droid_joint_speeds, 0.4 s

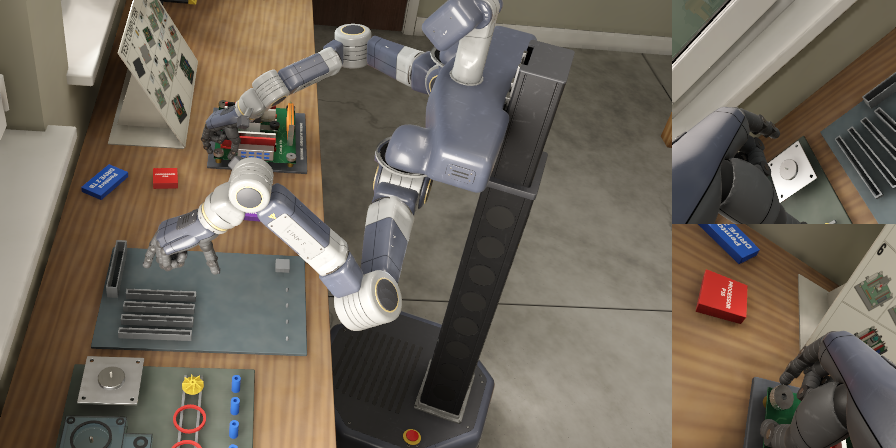R joints 17 81 -90 82 48 -73 68, 578 -9 41, 0 0 -100, 100 6 0, 24, tips 15 20 124, 15 74 125, 6 44 74, -10 40 66, -21 39 60. L joints 93 84 -45 85 74 -96 3, 380 573 252, 0 1 -100, -94 -34 -1, 72, tips 15 13 123, 15 -106 123, 6 -43 74, -10 -40 66, -21 -39 59. Torso joints 454. Base. Camera -116 1498 1293, 18 -73 -66, -94 -33 11

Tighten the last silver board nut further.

[0.11, -0.01, -0.01, 0.03, 0.10, 0.21, -0.32, 0.75, 0.000, 0.000, 0.000, 0.000, 0.000, 0.000, 0.000, 0.000, 0.000, 0.000, 0.000, 0.000, 0.000, 0.000, 0.000, 0.00, -0.01, 0.00, 0.01, 0.00, 0.00, 0.00, 0.25, 0.000, 0.000, 0.000, 0.000, 0.000, 0.000, 0.000, 0.000, 0.000, 0.000, 0.000, 0.000, 0.000, 0.000, 0.000, 0.003, 0.000, 0.000, 0.000]
